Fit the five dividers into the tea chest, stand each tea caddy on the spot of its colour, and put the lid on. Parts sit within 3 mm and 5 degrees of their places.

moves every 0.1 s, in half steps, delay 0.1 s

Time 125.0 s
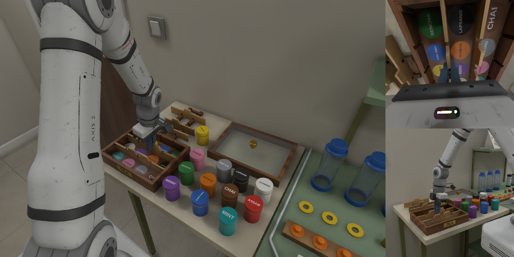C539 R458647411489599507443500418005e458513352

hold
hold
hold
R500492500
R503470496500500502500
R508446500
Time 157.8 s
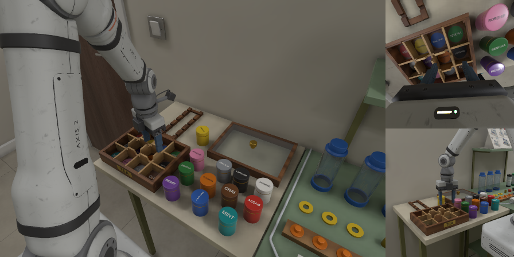C539 R467631396500600500564500423062e457503334

R581500443498548500500
R578502446498546500500
R571502453498542498500
R552508464498532498500
R531518478500518498500
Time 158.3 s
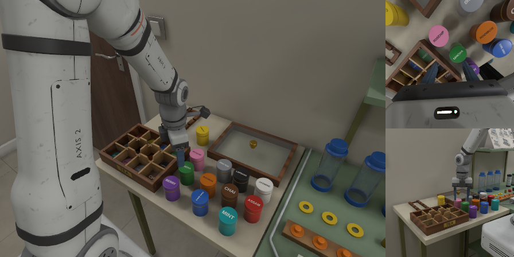C539 R488631382499600500526500404062e465501326

R514518491500508500500
R505508497
hold
hold
hold
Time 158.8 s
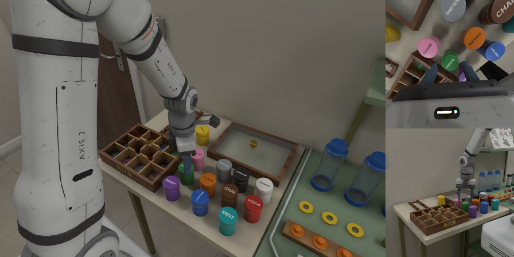C539 R492634378500600500518500402062e467502327

R502516500
R502530498
R502532498
R500522498
hold
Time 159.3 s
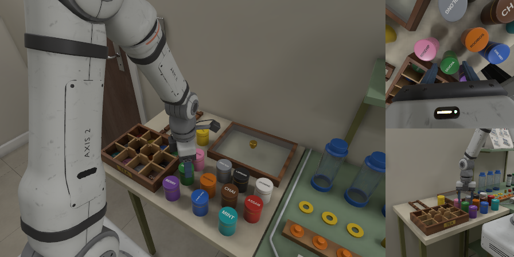C539 R492639378500600500518500402062e469503331

R500502500
hold
hold
R500500500500500500482
hold
hold
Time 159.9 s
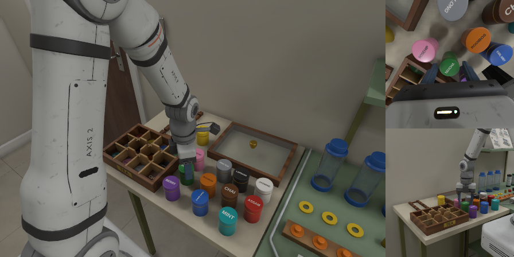C539 R492640378500600500518500402057e470504332

hold
hold
hold
R500494500
R500474500
R500448500
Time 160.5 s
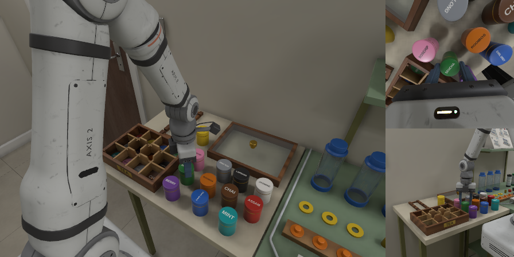C539 R492639378500600500518500402047e469504332

R498422500
R497412505
R489422526
R477442553
R467470575
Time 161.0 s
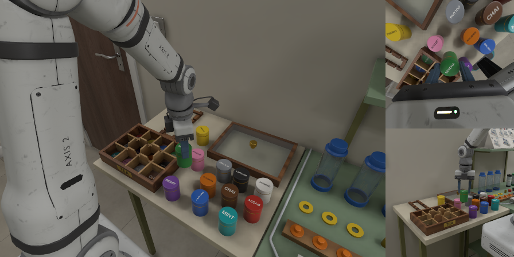C539 R491620382500600500518500402047e463499319

R462492586
R465504583
R469506573
R478514549
R487520526
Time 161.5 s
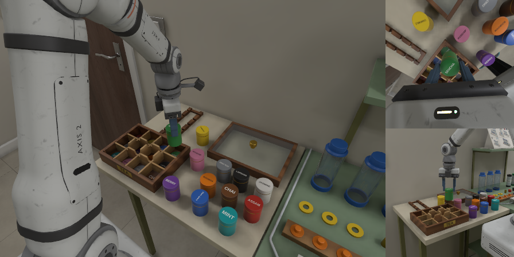C539 R482619402500600500518500402047e462502331

R496514511
hold
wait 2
R500500498
hold
hold
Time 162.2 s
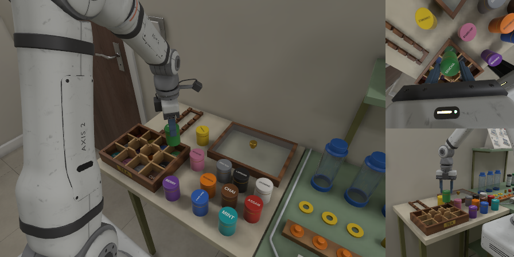C539 R481621404500600500518500402047e462504334

hold
R502514498
R503530496
R502544498
R500550500
R500552500
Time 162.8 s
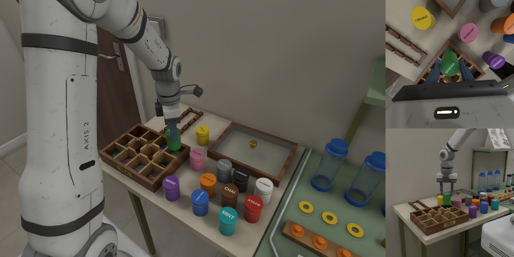C539 R481627404500600500518500402047e463505338

R500548498
R500536498
R500522500
R500510500
hold
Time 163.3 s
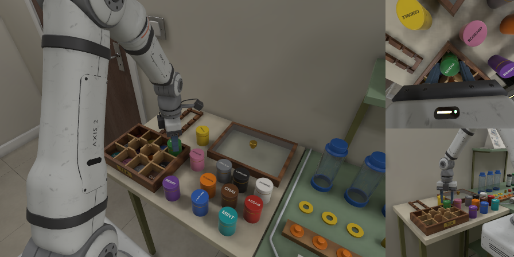C539 R481638404500600500518500402047e465509344

R500500500
hold
R500500500500500500515
hold
hold
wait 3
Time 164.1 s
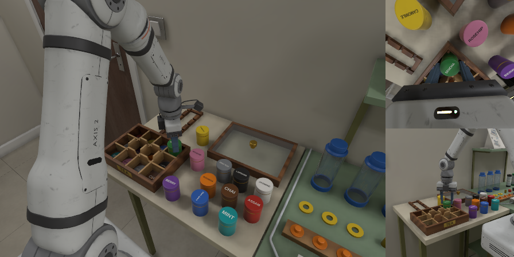C539 R481638404500600500518500402052e465510345

hold
hold
R500496500
R502474498
R511456494
R539464477
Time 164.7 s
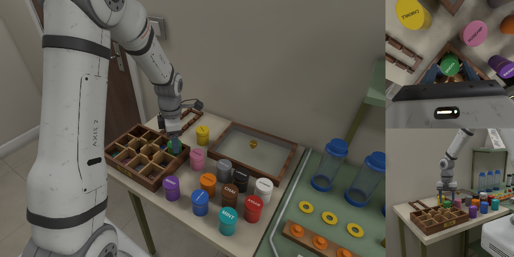C539 R482636404500600500518500402062e465509343

R567484462
R578498457
R569504461
R546512473
R527518485
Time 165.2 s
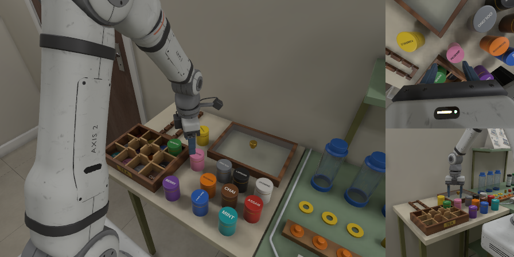C539 R497632395499600500518500402062e470506336

R511514494
hold
hold
hold
hold
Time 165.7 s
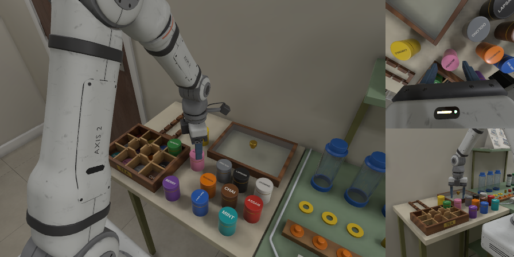C539 R500635393500600500518500402062e472507337

R502516498
R505532497
R503532496
R500522498
R498510498
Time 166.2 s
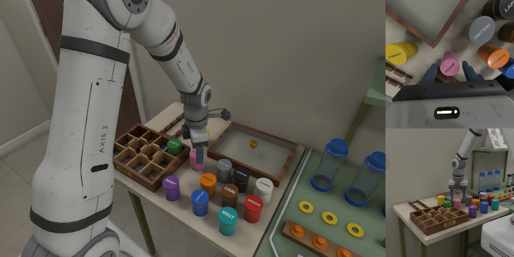C539 R501640393500600500518500402062e474509340

hold
hold
R500500500
R500500500500500500481
hold
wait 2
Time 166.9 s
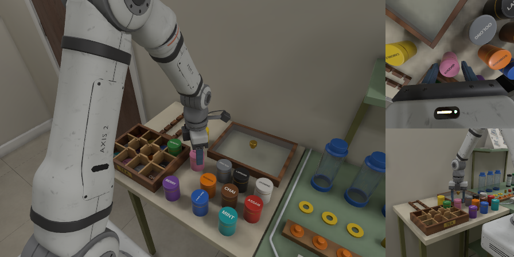C539 R501641393500600500518500402053e475509341

hold
hold
R500494500
R500468500
R500436500
R496408499
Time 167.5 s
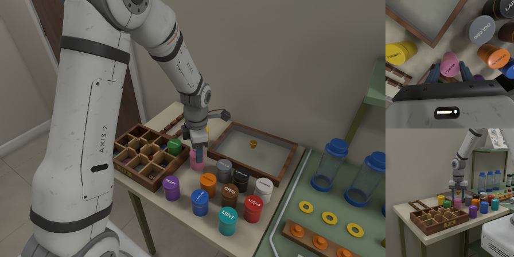C539 R501639393500600500518500402047e474508339

R485400501
R451424502
R416458503
R393484507
R388496508500500500500
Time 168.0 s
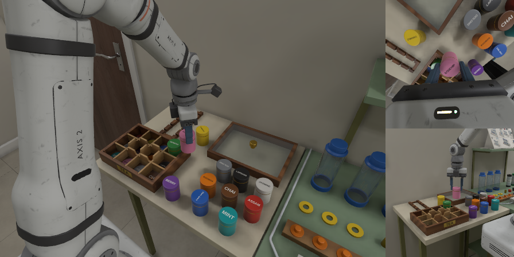C539 R491619393500600500518500402047e464501326

R387500506
R387500506
R387500506
R389502506
R393502507
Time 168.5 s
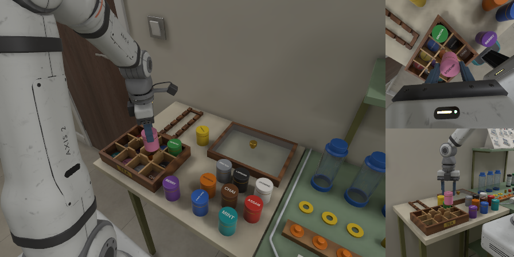C539 R461618395501600500518500402047e454499324

R403506507
R429514506
R458522504
R484518501
hold
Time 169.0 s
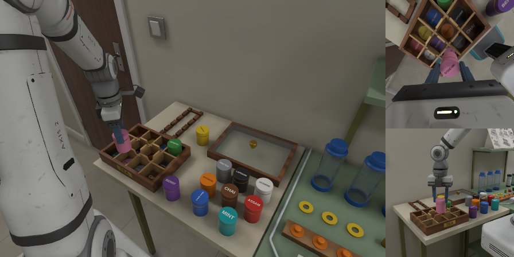C539 R440621397500600500518500402047e447500327

R500500500
hold
hold
R500514502
R498528502
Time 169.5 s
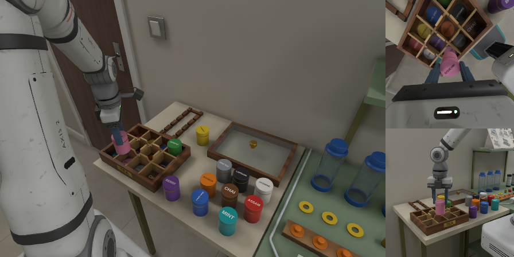C539 R439622397500600500518500402047e447501328

R498544502
R500550500
R500552498
R500548498
R500536500
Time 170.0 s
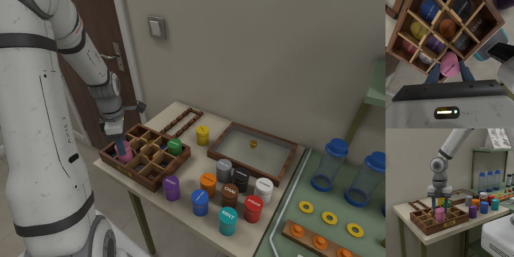C539 R439634397500600500518500402047e446504336

R500524500
hold
hold
hold
hold
R500500500500500500515
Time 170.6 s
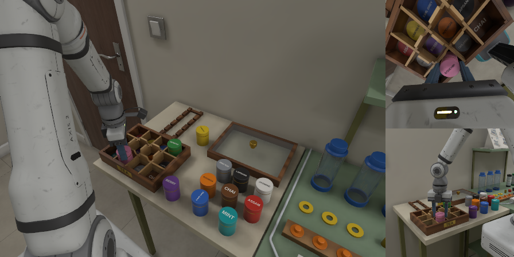C539 R439639397500600500518500402047e445506340

hold
hold
hold
R500496500
R502474498
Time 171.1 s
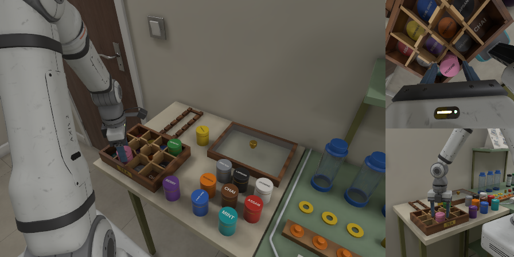C539 R439639397500600500518500402062e445506340

R510454492
R534460472
R563482451
R577496442
R578498438
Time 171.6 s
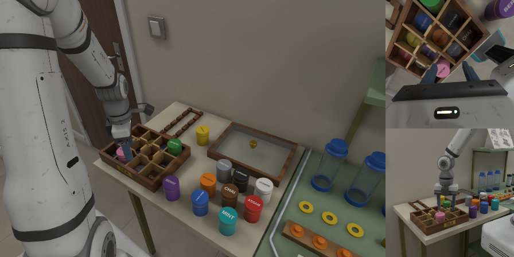C539 R448632390500600500518501402062e449502331

R578500438
R577500440
R577500440
R577500440
R573500443
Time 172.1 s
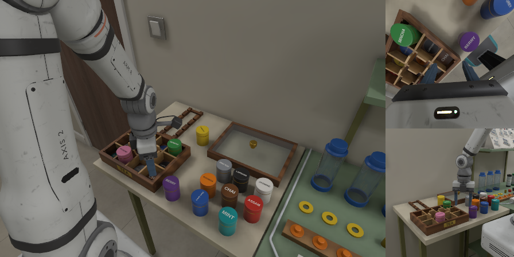C539 R469631374499600501518501402062e456498320

R563504451
R544512466
R526518481
R512514492
hold
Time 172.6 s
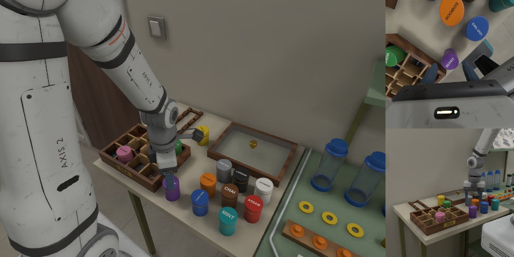C539 R481634364500600500518500402062e460498316

hold
hold
hold
R502516500
R502532500
R500532500
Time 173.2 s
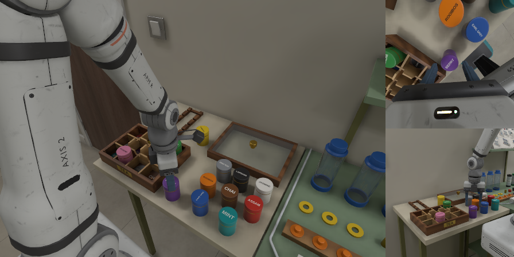C539 R481635364500600500518500402062e461498318

R500522500
hold
hold
R500500500
hold
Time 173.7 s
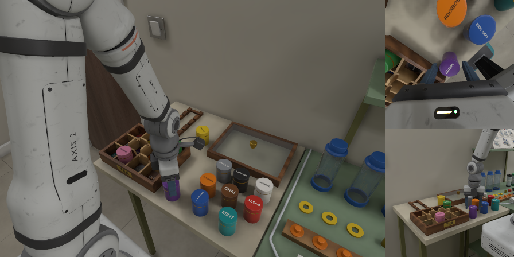C539 R481641364500600500518500402062e464500323

R500500500500500500481
hold
hold
hold
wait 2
R500496500
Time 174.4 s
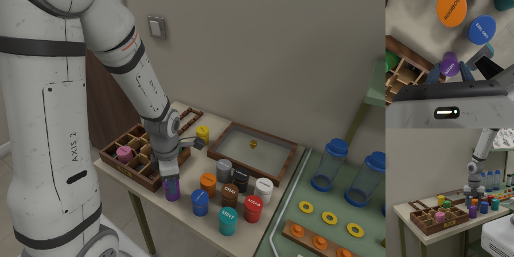C539 R481641364500600500518500402047e464500323

R500470500
R500442500
R498414500
R494406507
R475424534
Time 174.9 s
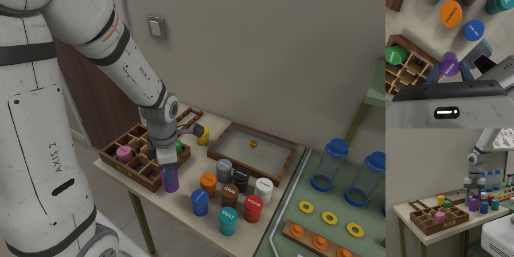C539 R481627364500600500518500402047e459497312

R455452560
R443480578
R438494583
R436500585
R434502587
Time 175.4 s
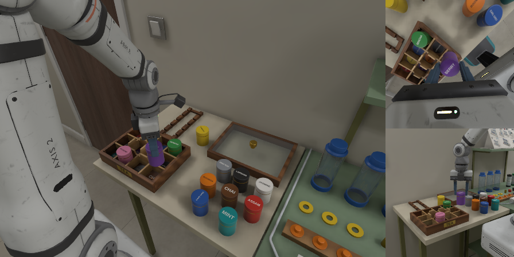C539 R468618381501600500518500402047e455496312

R435502587
R436502585
R439502579
R447506571
R463516552
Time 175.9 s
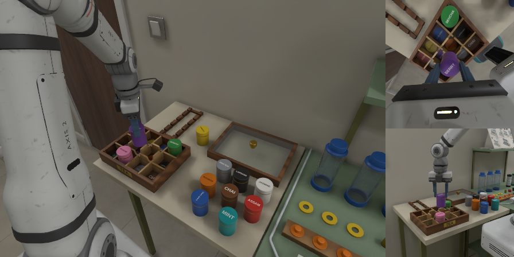C539 R452618403500600500518500402047e451501329

R478522528
R492516511
R497504504500500500500
R500500500
hold
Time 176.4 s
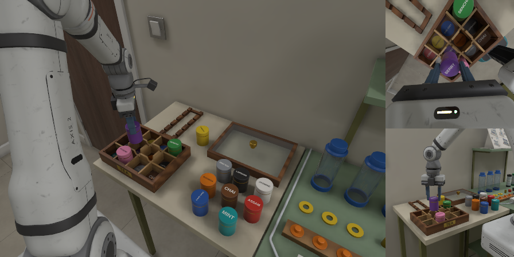C539 R447622409500600500518500402047e449504337

hold
hold
R502512500
R504526501
R502542500
R500550500
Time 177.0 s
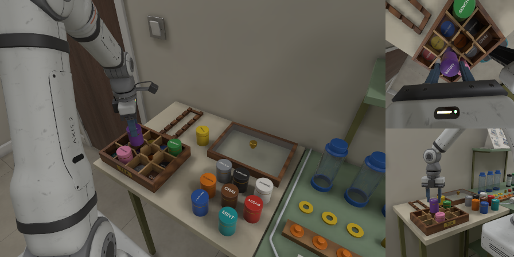C539 R448626409500600500518500402047e449505339

R500552498
R500548498
R500536500
R500522500
R500510500
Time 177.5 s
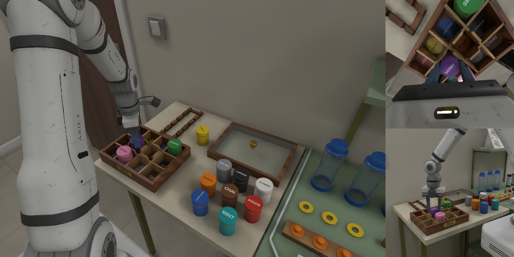C539 R448638409500600500518500402047e449510346

hold
R500500500
hold
R500500498500500500515
hold
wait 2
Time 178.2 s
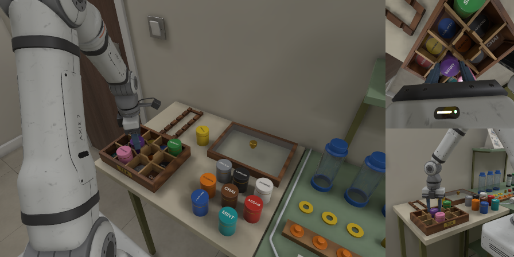C539 R448639409500600500518500402051e449510347

hold
hold
R500494500
R506472501
R517452506
R550462514
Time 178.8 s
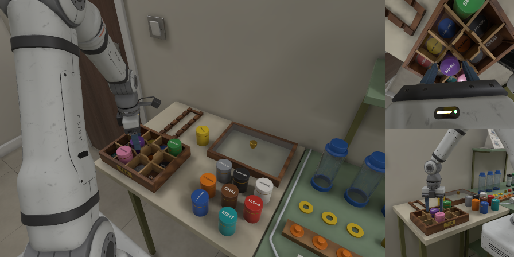C539 R448636409500600500518500402062e450509346

R585486523
R602500529
R604500529
R603498527
R603500527
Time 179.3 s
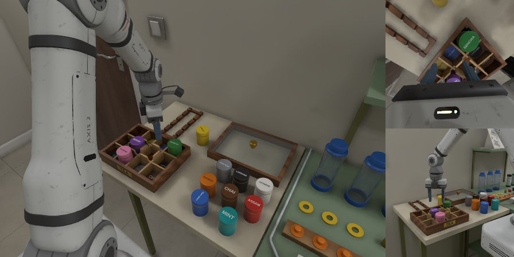C539 R469631415500600500518500402062e459510347

R603500527
R603500527
R597502526
R587504524
R560512516
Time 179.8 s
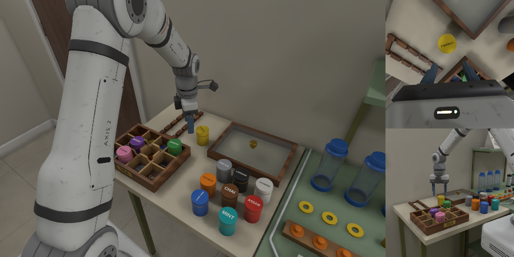C539 R497631422500600500518500402062e472516352

R535518509
R513514505
hold
hold
hold
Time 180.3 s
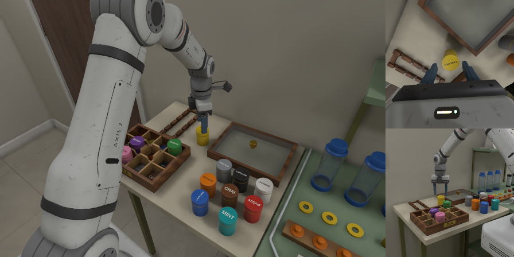C539 R506634424500600500518500402062e476520355

hold
R500514498
R503528496
R503530496
R500522498
